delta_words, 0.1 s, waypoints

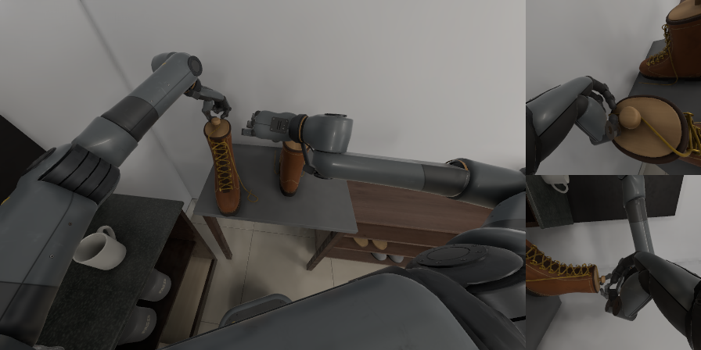R -15 310 429, -31 58 75, -93 -36 -10, 4, tips 17 32 107, 25 61 109, 6 44 75, -13 40 66. L -167 370 591, 0 100 1, -69 0 -73, 2, tips 17 -33 108, 25 -59 109, 6 -44 75, -13 -40 67. Base. Camera 629, 0 76 65, 100 0 0

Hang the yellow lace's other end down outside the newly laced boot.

R right 0 tipaway 0 open 1t500500500i500500500m500500500r500501500 L down 2 away 1t500500500i500500500m500500500r500500499 B500500500
